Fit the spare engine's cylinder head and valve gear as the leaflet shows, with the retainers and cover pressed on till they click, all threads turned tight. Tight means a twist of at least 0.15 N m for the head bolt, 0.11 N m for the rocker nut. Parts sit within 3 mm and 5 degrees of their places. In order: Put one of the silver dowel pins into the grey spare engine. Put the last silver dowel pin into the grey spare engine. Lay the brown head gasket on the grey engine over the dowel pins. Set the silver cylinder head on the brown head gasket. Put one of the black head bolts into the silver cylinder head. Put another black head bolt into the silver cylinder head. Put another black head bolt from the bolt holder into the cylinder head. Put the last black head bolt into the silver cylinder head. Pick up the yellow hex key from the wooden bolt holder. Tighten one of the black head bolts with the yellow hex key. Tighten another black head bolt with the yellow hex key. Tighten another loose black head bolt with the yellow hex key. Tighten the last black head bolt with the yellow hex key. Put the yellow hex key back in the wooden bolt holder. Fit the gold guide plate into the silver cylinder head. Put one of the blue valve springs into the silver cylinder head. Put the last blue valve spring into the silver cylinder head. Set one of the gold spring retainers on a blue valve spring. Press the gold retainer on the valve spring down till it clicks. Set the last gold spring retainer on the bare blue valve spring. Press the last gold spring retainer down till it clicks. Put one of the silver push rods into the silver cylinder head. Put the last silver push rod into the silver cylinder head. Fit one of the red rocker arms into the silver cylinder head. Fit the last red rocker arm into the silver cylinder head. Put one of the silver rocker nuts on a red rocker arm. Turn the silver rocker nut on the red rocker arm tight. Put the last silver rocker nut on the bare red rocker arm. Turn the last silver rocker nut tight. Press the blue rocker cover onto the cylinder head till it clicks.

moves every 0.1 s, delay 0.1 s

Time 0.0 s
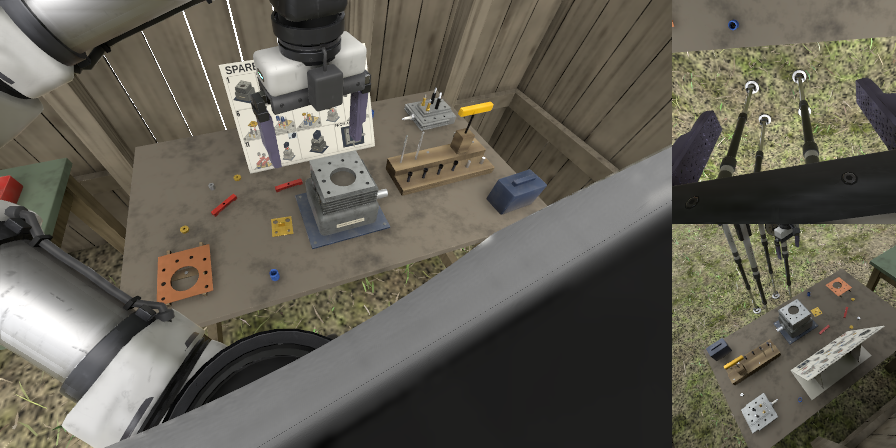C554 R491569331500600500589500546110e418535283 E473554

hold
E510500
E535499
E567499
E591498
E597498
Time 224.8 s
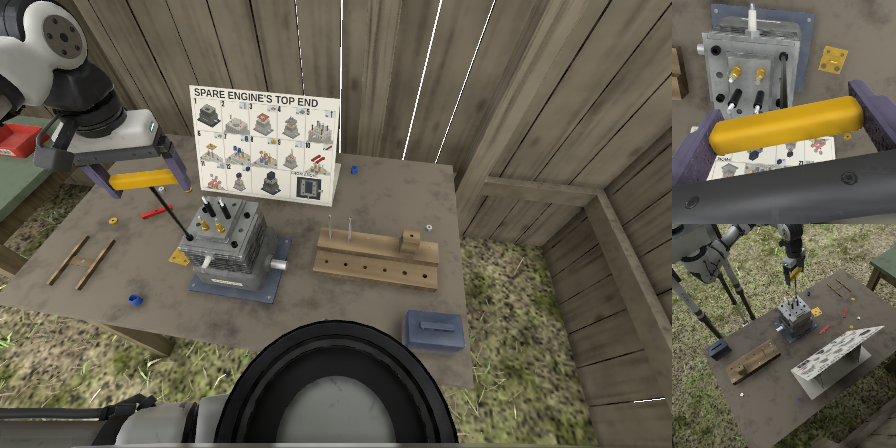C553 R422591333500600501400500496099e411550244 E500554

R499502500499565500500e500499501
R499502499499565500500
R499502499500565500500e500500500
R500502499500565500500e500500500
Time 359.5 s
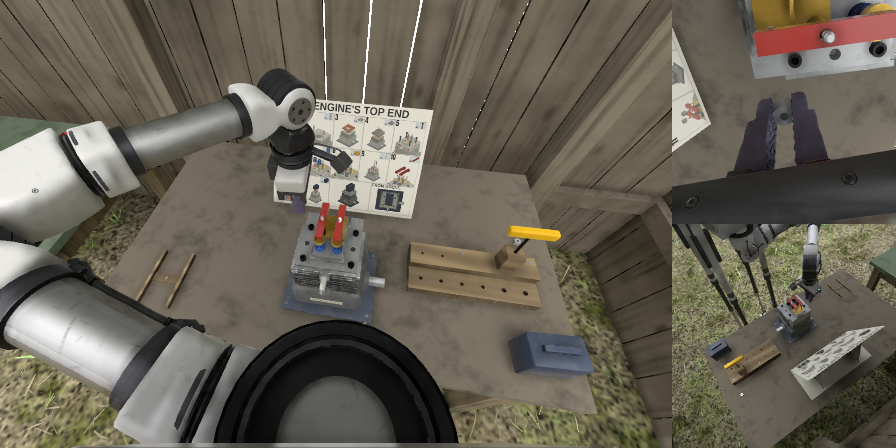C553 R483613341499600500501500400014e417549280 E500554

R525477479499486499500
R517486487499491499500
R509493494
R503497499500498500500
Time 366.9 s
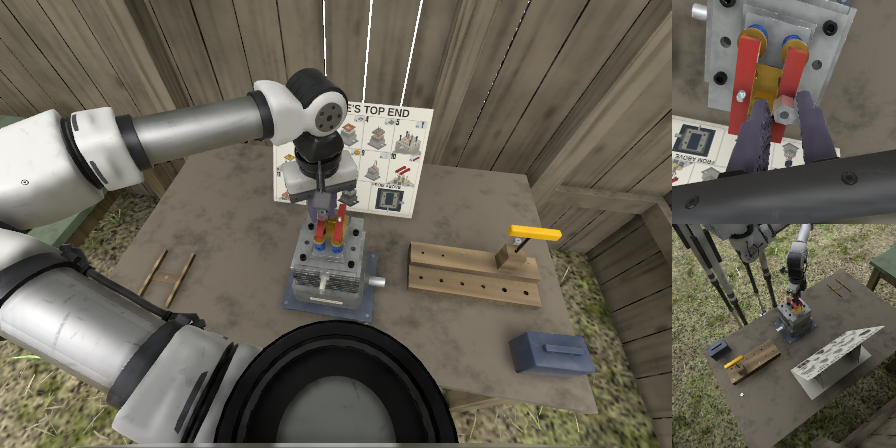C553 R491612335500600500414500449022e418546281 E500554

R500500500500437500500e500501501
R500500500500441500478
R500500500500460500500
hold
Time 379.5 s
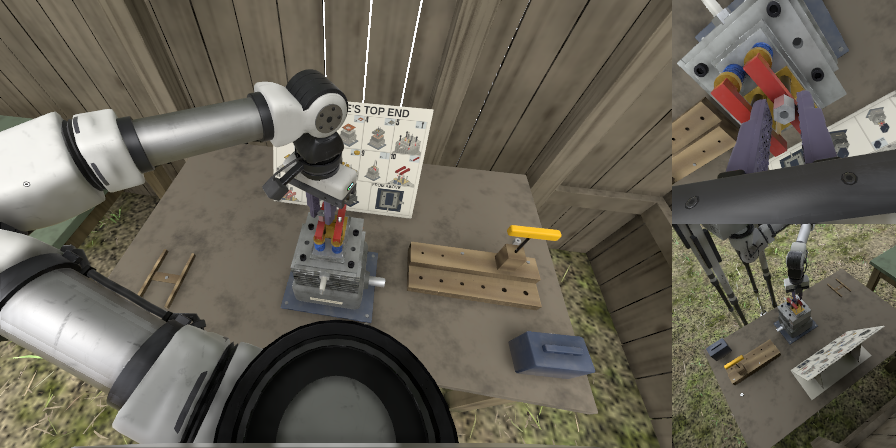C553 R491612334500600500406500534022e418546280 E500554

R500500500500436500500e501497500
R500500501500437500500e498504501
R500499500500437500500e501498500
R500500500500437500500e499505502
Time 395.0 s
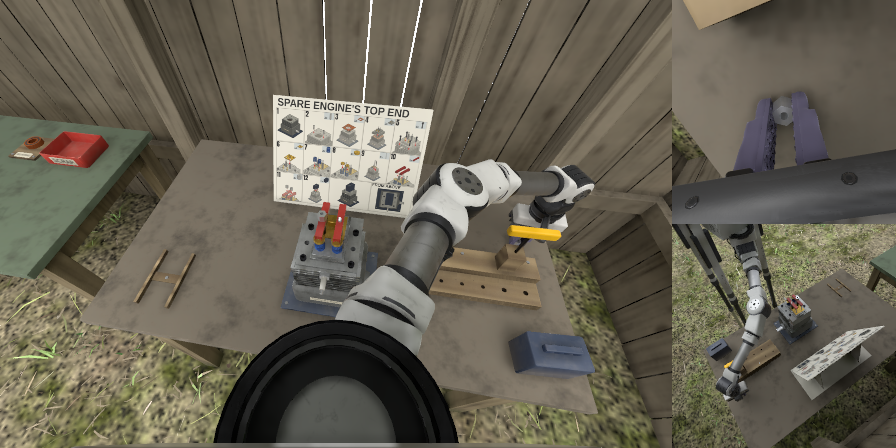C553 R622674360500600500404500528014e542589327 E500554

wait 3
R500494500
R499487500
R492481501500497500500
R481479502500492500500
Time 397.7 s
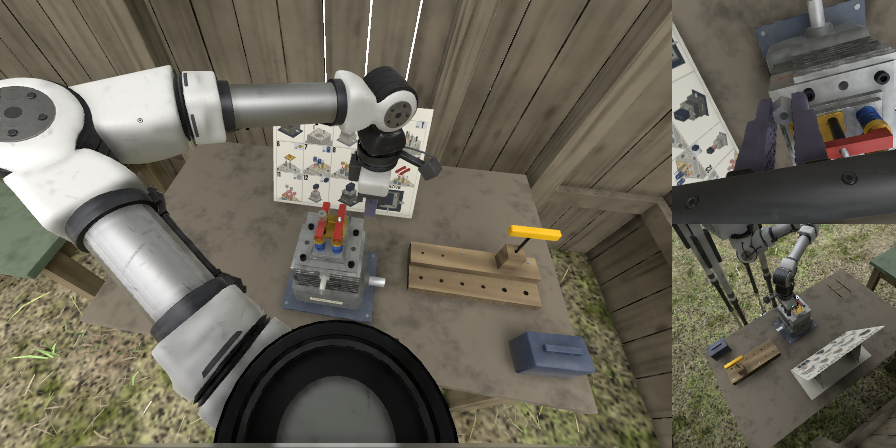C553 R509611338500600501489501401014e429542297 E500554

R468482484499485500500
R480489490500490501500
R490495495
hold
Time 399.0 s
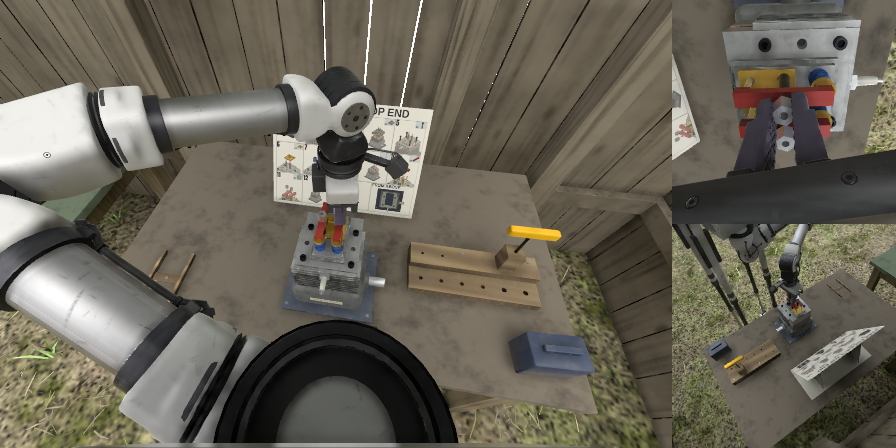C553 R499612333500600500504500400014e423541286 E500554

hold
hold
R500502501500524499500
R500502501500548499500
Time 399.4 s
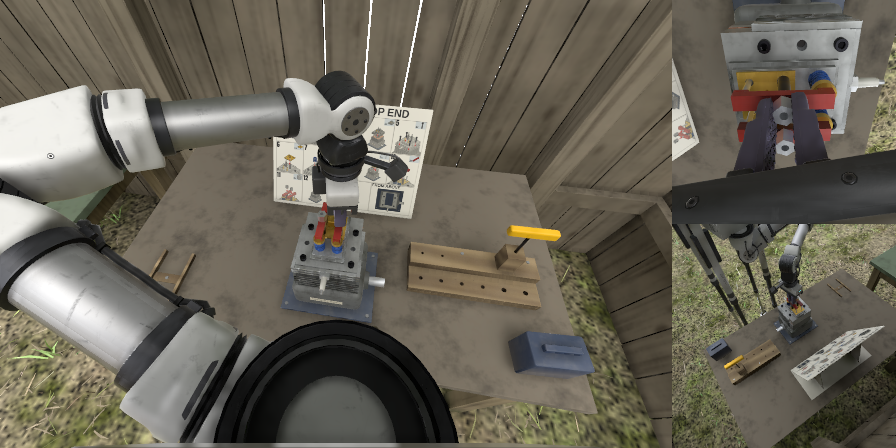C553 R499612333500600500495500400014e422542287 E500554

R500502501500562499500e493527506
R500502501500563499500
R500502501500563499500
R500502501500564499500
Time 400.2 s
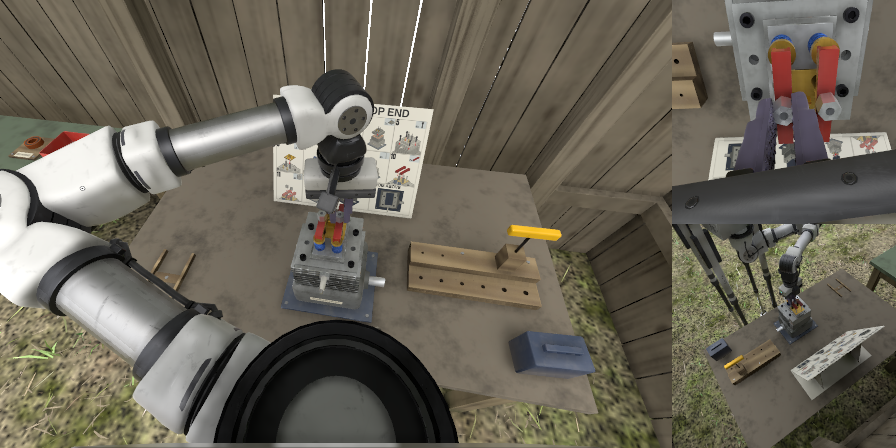C553 R499612333500600500400500509014e419558291 E500554

R500502501500563499500
R500502500500563499500
R500502500500564499500e499506500
R500502500500564499500e499502499
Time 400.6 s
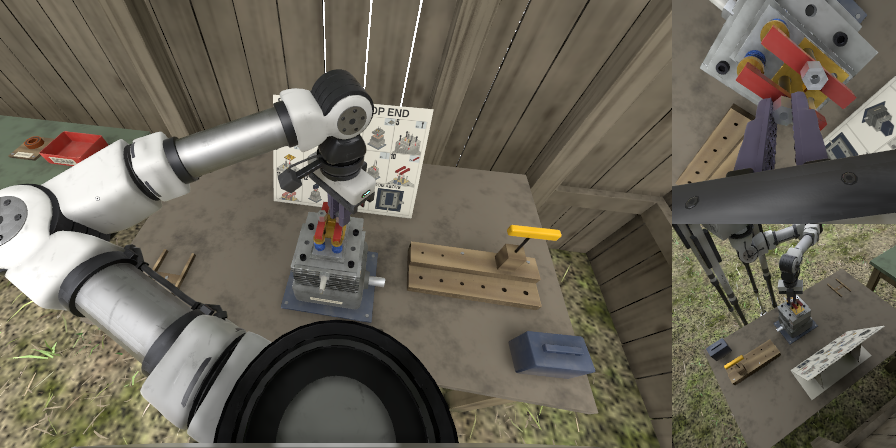C553 R500612333500600500451500587014e419566293 E500554

R499501500500564499500
R500501500499564499500e499499499
R500501500499564499500
R500501500499564499500e499502500
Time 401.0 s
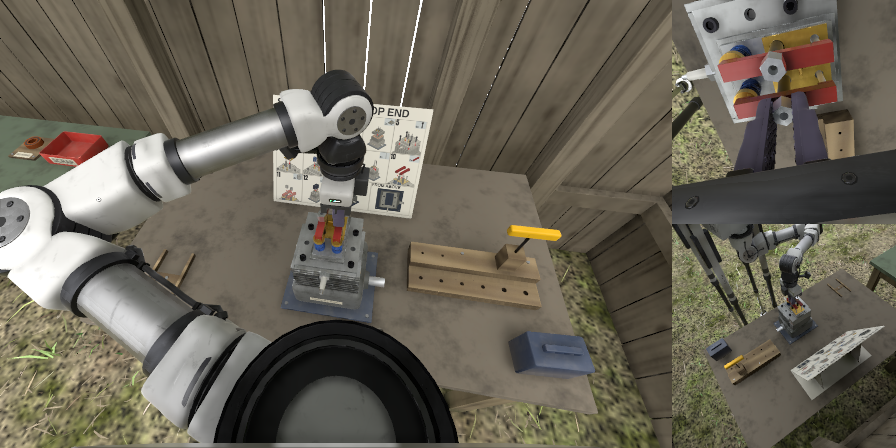C553 R500612333500600500535500594014e419565293 E500554

R499501500499563499500e500498499
R499501500500563499500
R499501500500563499500e500499499
R499501500500564500500e501496500
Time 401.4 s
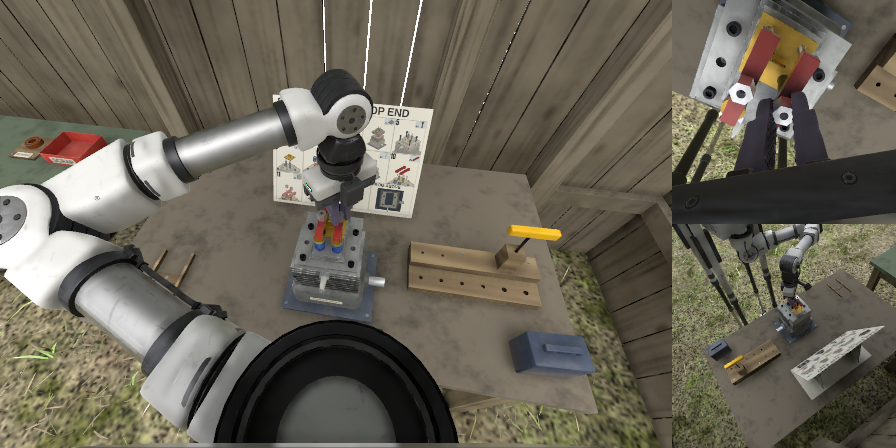C553 R499612333500600499594500534014e419566293 E500554

R499501500500564500500
R499501500500563500500
R499501500500563500500
R499501500500559499500
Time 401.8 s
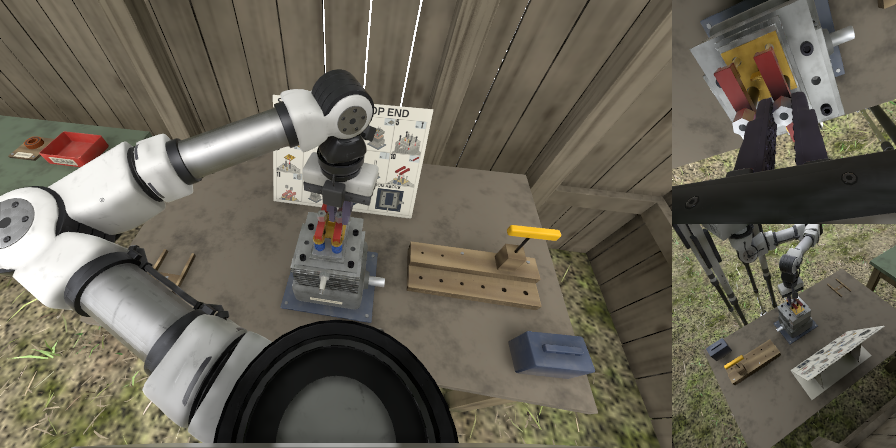C553 R499612333500600499587500450014e419569294 E500554

R499501500500539499500
R499501500500517500500
hold
hold
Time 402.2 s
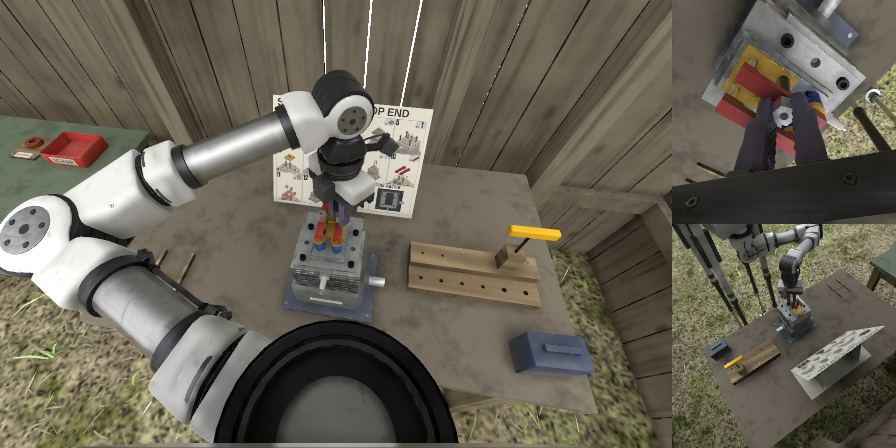C553 R500612333500600500564500423014e420572295 E500554

R499501500500500500510
R499501500500500500508
hold
hold
R500500500500495500500
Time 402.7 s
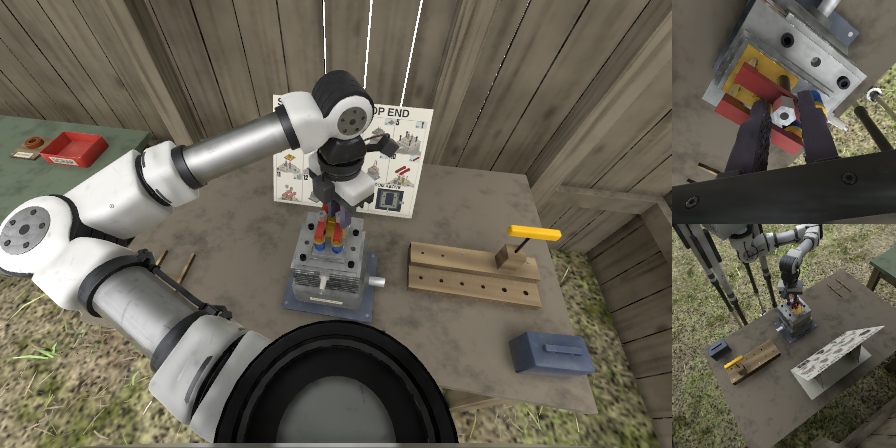C553 R499612333500600499564500423024e420572294 E500554

R500500500500475500500
R500500500500453500500
R500500500500440500500
R500499500500437500500
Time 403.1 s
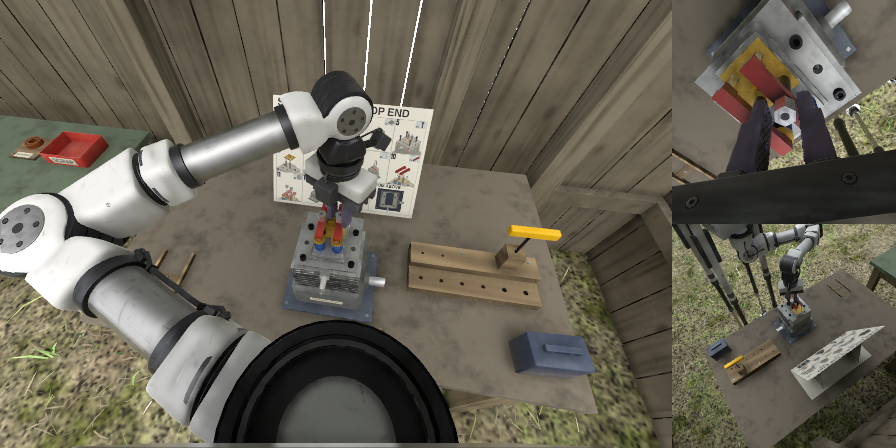C553 R499612333500600499590500456022e419568293 E500554

R500499500499437500500
R500500500499436500500
R501500500499436500500
R500500500500436501500
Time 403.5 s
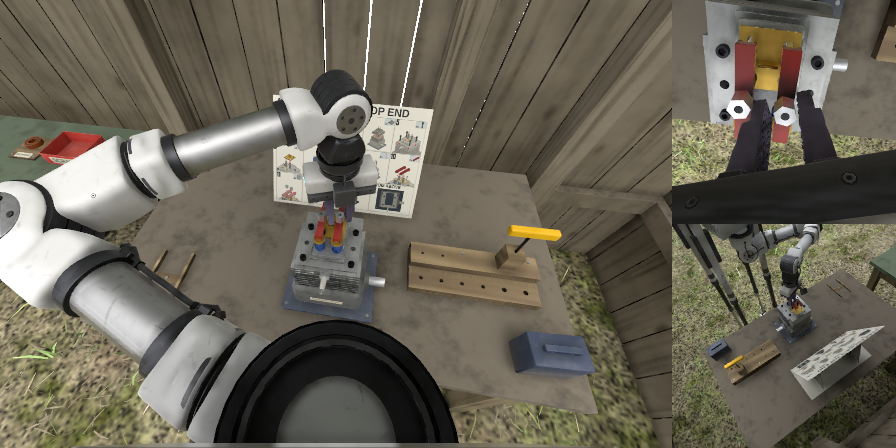C553 R499612333501600499591500541022e419560291 E500554

R500499500500437501500
R500500500500437500500
R501500500500437500500
R501500500500436500500
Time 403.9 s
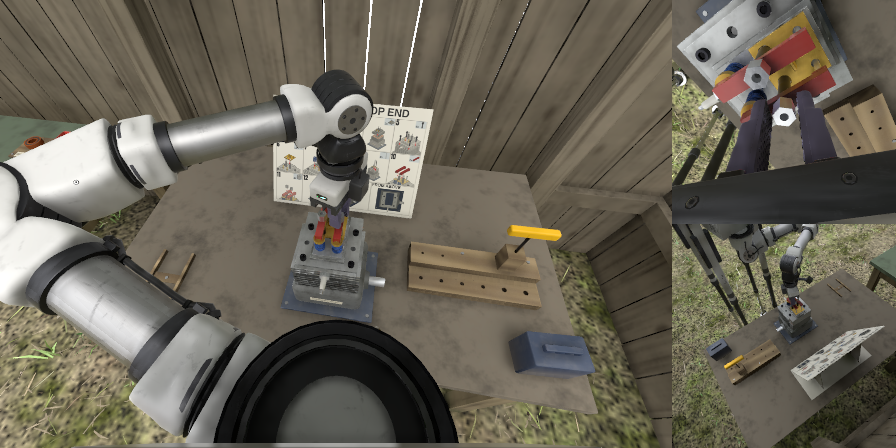C553 R499612333501600499528501596022e420552289 E500554

R500500501500436500500
R500500500500437500500e501491496
R500499500499437500500
R500500500499437500500e499502500
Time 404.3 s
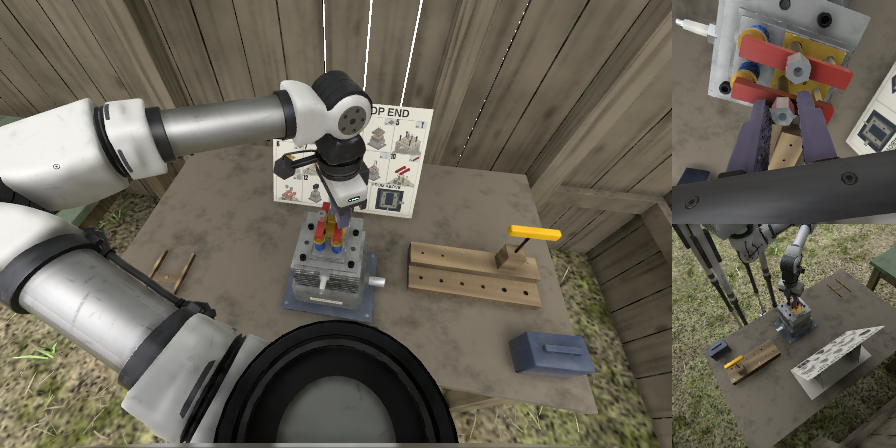C553 R499612333501600500445501583022e421546287 E500554

R500500501500436500500e500498499
R500500500500437500500e498506501
R500499500500436501500e501498500
R500500500500436501500e499505502
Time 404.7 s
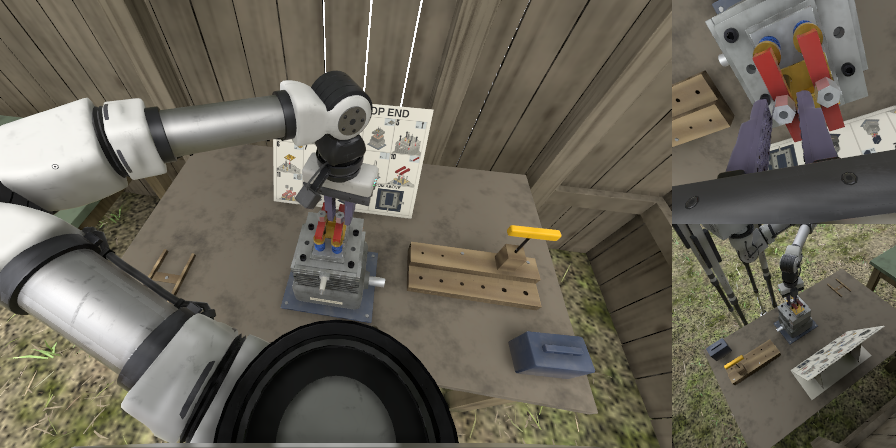C553 R499612333501600500401501511022e421546287 E500554

R500500500500437500500e502498500
R500500500500437500500e500501501
R500500500499436500500e501497500
R500500500499440500478e501499501
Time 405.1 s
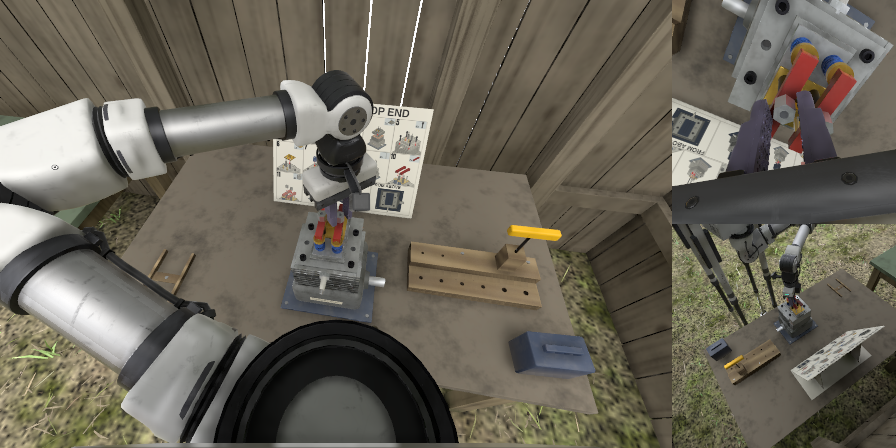C553 R499612333500600501428501431022e421546287 E500554

R500500500500461500500e500500500
R500500500500483500500
R500500500500497500500
hold
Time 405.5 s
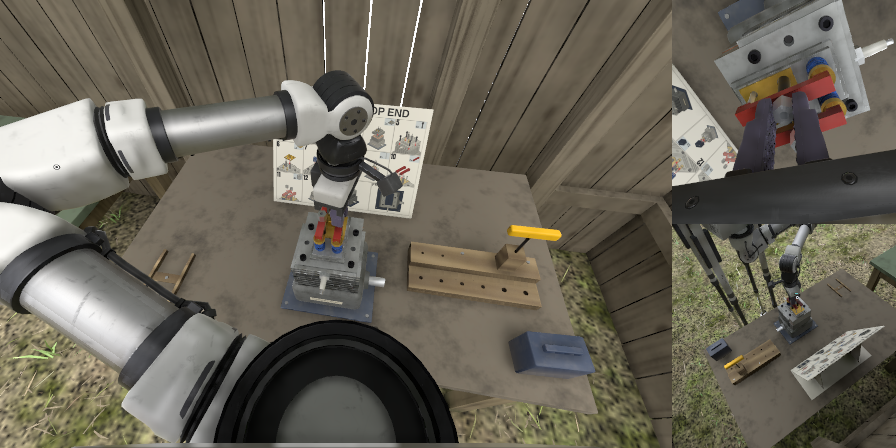C553 R499612333500600500467500406014e421546287 E500554

hold
hold
hold
R500500501500525500500
R500500501500549500500
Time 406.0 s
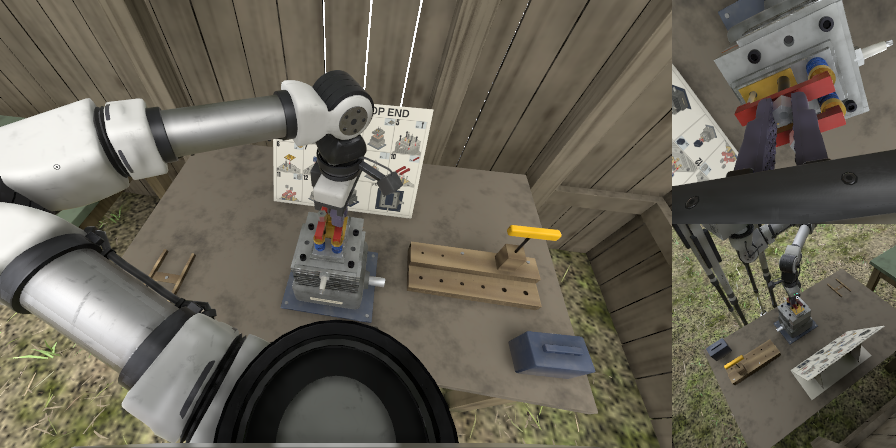C553 R499612333500600500457500410014e421547287 E500554

R500500501501562500500
R500500501501563499500
R500500501500564499500e496526506
R500500500501564499500
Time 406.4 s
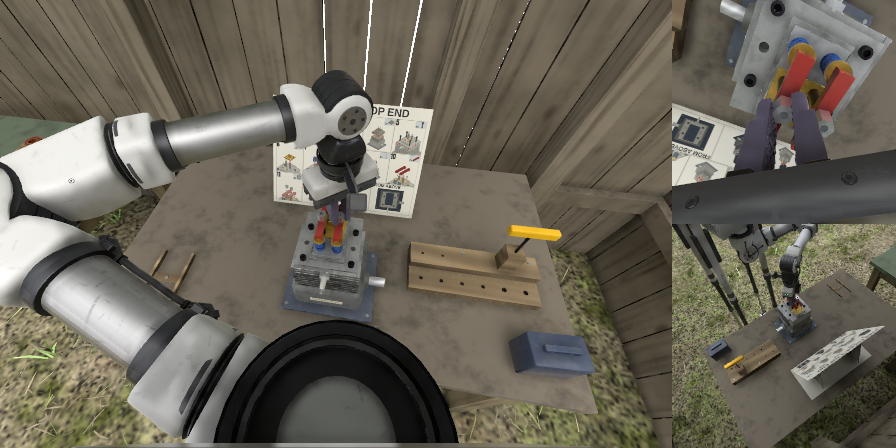C553 R499612333501600500404500473014e419556290 E500554

R500500500501564499500
R500500500500564499500
R500500500500564499500
R499500500500563499500
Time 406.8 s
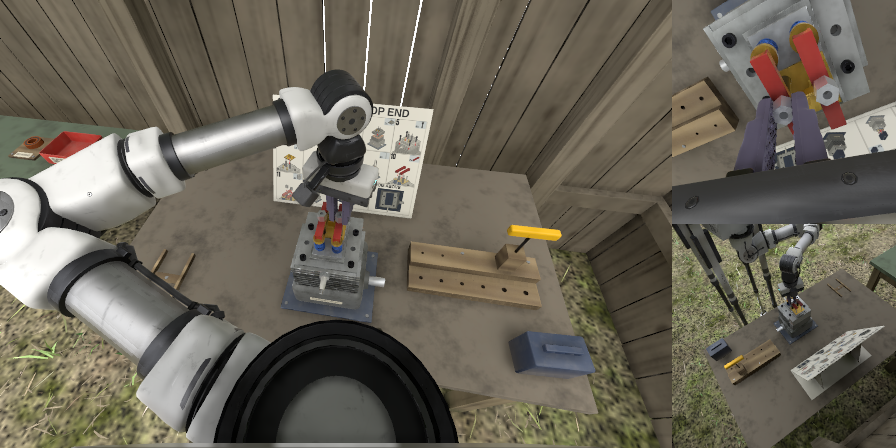C553 R499612333501600500418501557014e419564292 E500554

R499500500500563499500e499506500
R499500500500563499500e499502499
R499500500500564499500e500502500
R499500500500564499500e499498498
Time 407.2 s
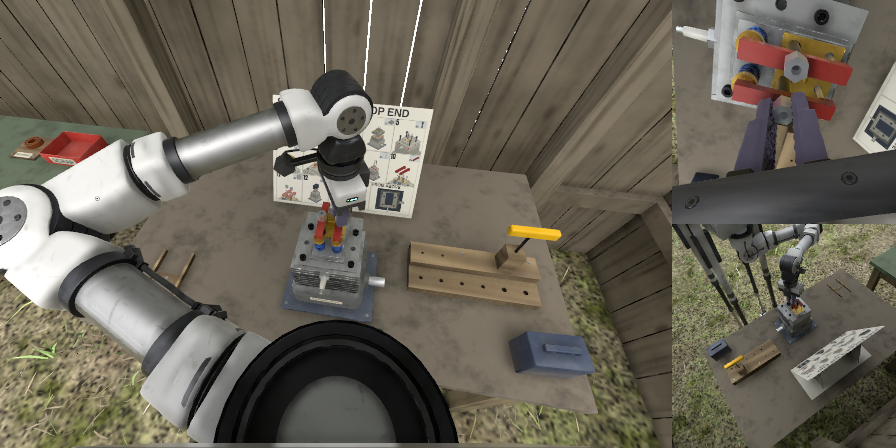C553 R499612333500600499491501600014e419566293 E500554

R499500500500564499500
R499501500500563499500e500503500
R499500500500563499500e501495499
R499501500500563499500
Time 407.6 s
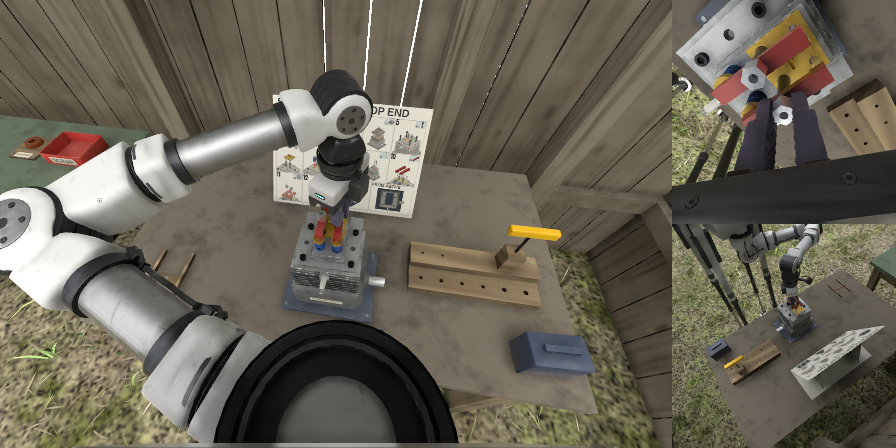C553 R500612333501600499570500571014e419566293 E500554

R499501501500564500500e500498500
R499501501500564500500e500497500
R499501501500563500500
R499501501500563500500
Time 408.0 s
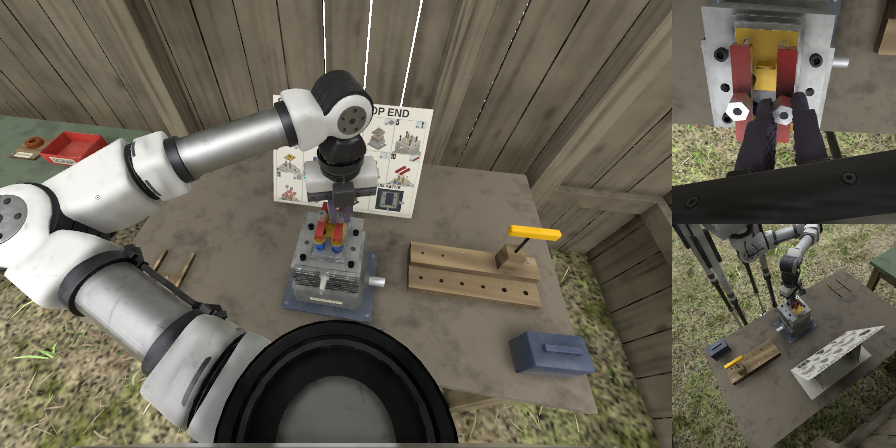C553 R499612333500600499600500492014e419566293 E500554

R499501501500563499500
R499501501500560499500
R499501501500539499500
R499501501500517500500
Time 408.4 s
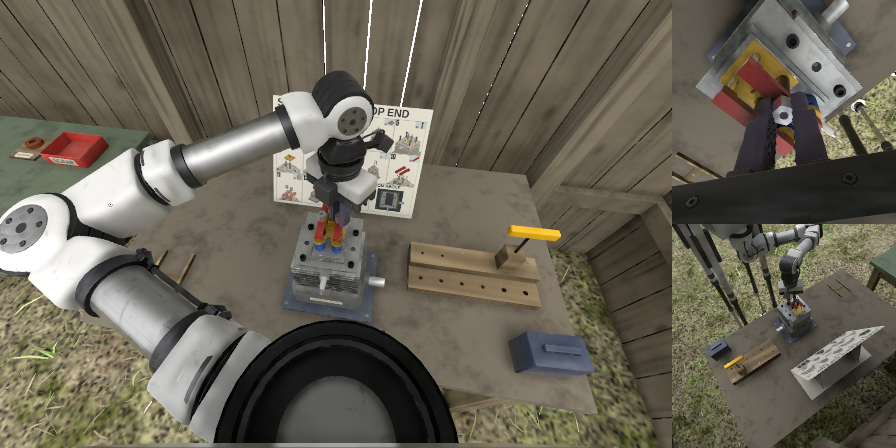C553 R499612333500600499566500425014e420572295 E500554

hold
hold
R499501501500499500510
R499501501500499500508
hold
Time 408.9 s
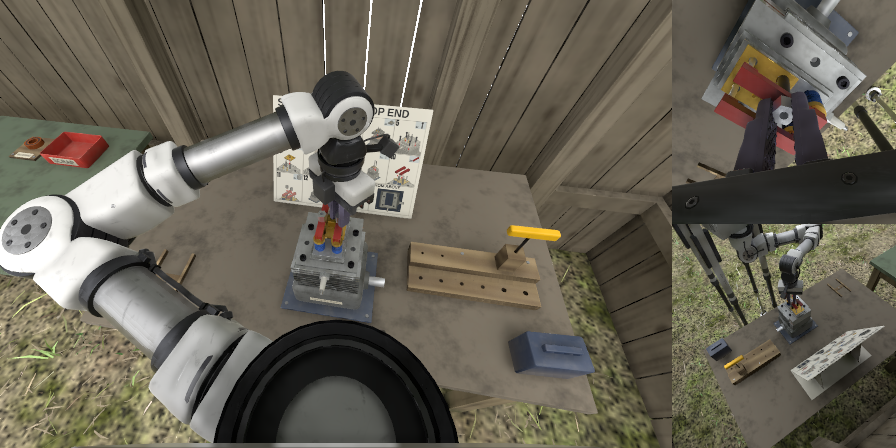C553 R499612333500600499564500423014e420572295 E500554

hold
R500500500500496499500
R501499499500476500500
R500500499500453500500
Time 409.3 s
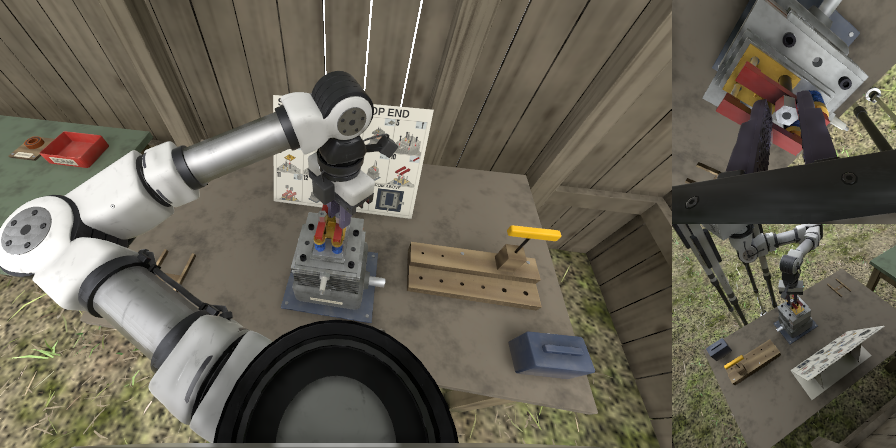C553 R499612333500600499567499426022e419571294 E500554

R500500500500439501500
R500500500500437500500
R501499500500437500500
R500500500500436500500
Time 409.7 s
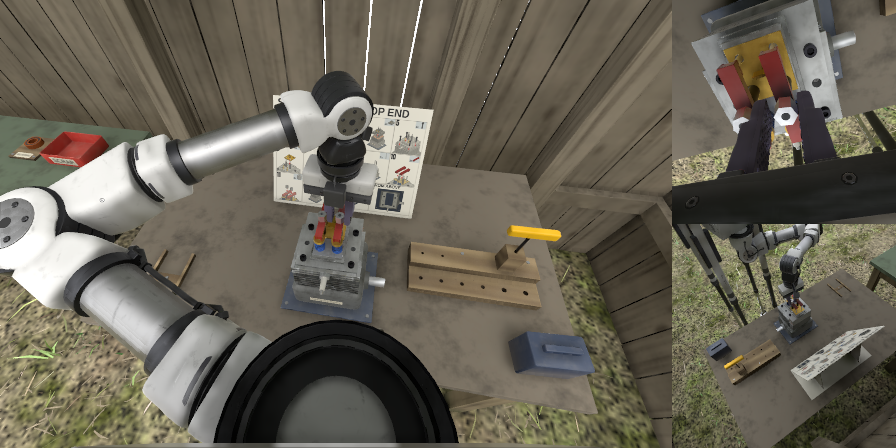C553 R499612333500600499600500498022e419564292 E500554

R500500500499436500500
R500500500499436500500
R501499500499437500500
R501500500500437501500
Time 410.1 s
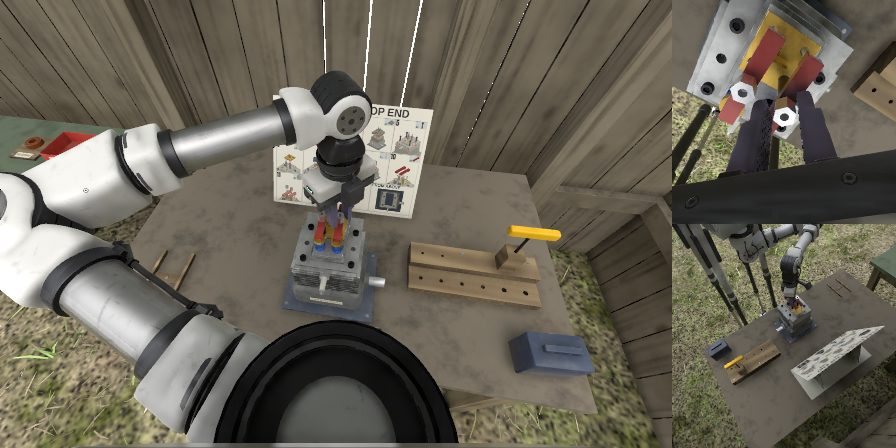C553 R499612333501600499566500575022e419556290 E500554

R500500500500437500500
R500500500500436500500
R500499500500436500500
R500499500499437500500e503490497
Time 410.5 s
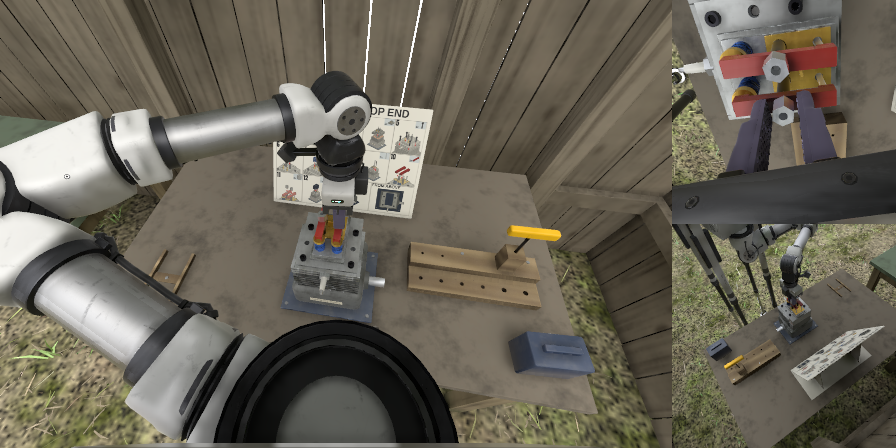C553 R499612333501600499484501599022e421547287 E500554

R500500500499437500500e502493497
R500500501500437500500e499503500
R500500500500436501500e500497499
R500500500500436500500e499505501
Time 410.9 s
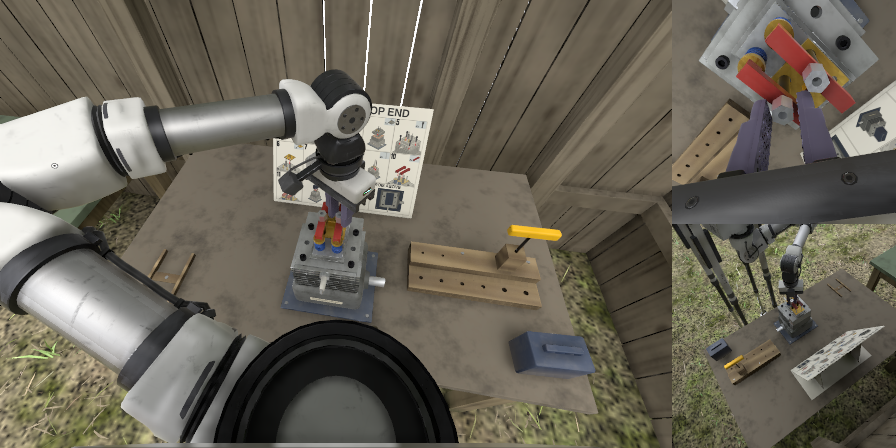C553 R499612333501600500415501552022e421546287 E500554

R500500500500436500500e501499500
R500500500500437500500e501501501
R500500500499437501500e502496501
R500500500499437500500e501502502
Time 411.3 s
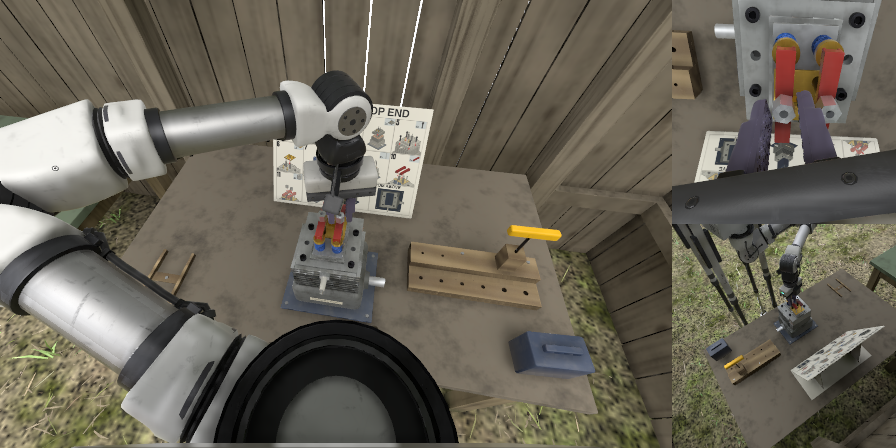C553 R499612333501600501405501468022e421546287 E500554

R500499500500436500500e501500501
R500500500500440500478
R500500500500461500500
R500500500500483500500
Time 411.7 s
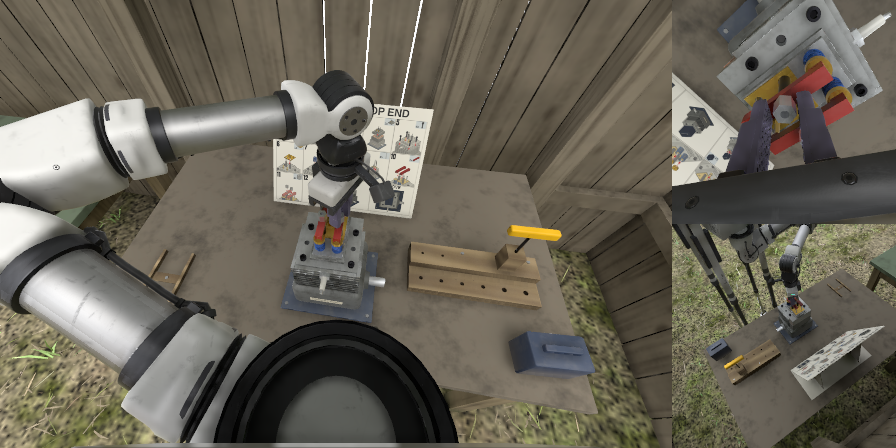C553 R499612333501600500453501412022e421545287 E500554

hold
hold
R500500501
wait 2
R500500501500525500500
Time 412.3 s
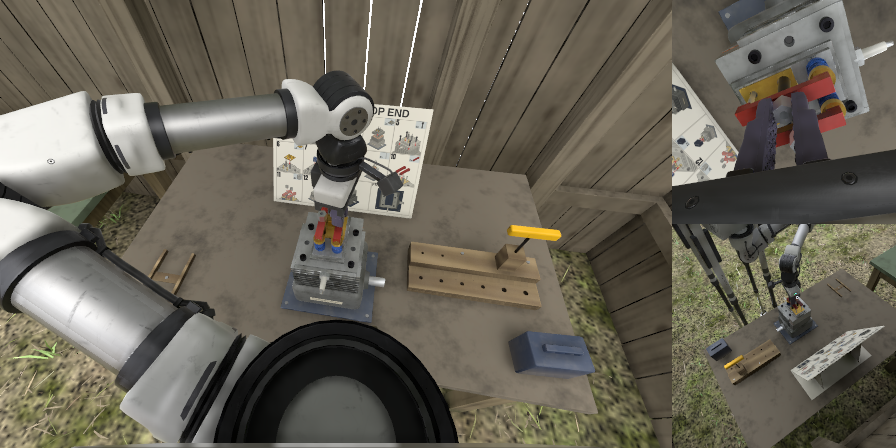C553 R499612333500600500466501406014e422543286 E500554

R500500501500549500500
R500500501500563500500e493527507
R500500501500564500500
R500500501501564499500
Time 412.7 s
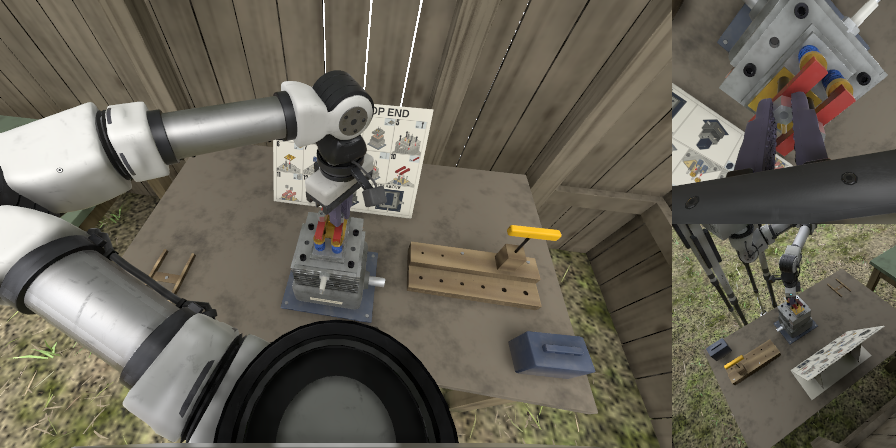C553 R499612333500600500417500444014e420551289 E500554

R500500501501564499500
R500500501501564499500
R500500501500564499500
R500501501500564499500
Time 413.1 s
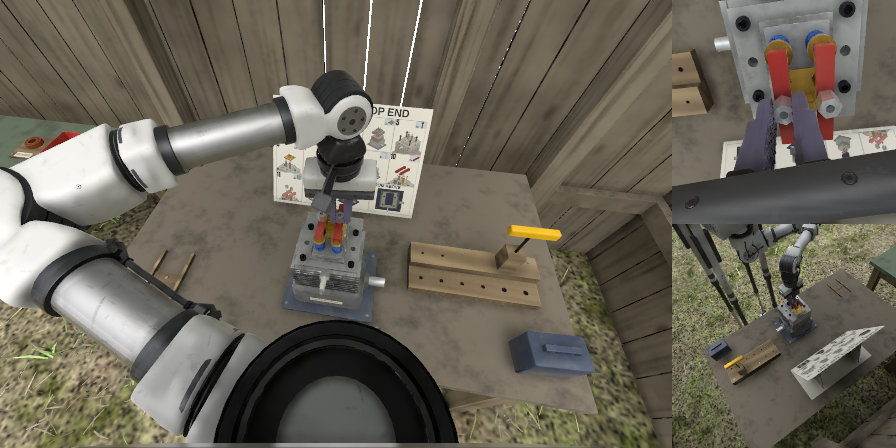C553 R499612333501600500404501527014e419560291 E500554

R500501501500564499500
R500501501500564499500
R500501500500564498500e499508500
R500501500500564498500
